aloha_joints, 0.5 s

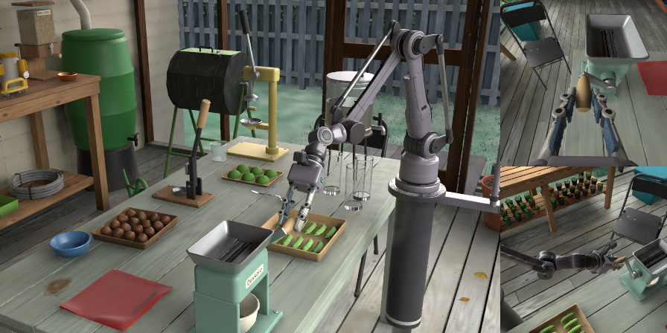R joints 27 19 135 29 47 -39, 538 -183 978, 77 1 -64, 0 -100 -1, 28. Camera 1618 279 1559, -83 -43 -35, -46 89 -1
[0.477, 0.324, 2.364, 0.507, 0.826, -0.678, 0.26]

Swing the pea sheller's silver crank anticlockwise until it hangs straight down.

[0.439, 0.426, 2.534, 0.475, 0.808, -0.632, 0.23]
